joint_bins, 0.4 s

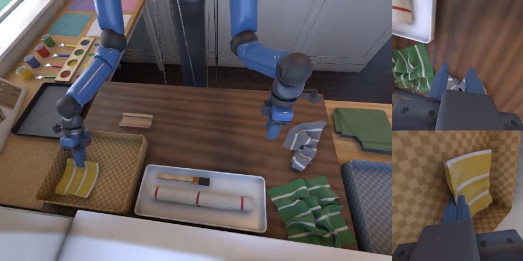R joints 14 17 72 12 -51 -108, 669 -322 853, 65 1 -76, 76 0 65, 4. L joints 20 17 105 4 -111 -108, 529 366 981, 20 1 -98, -98 -1 -21, 33. Torso joints 736. Base. Camera 855 200 1540, -47 -12 -87, -13 99 -6

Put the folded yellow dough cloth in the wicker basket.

128 129 128 125 125 132 66 128 128 128 128 128 128 88 128 128 128 128
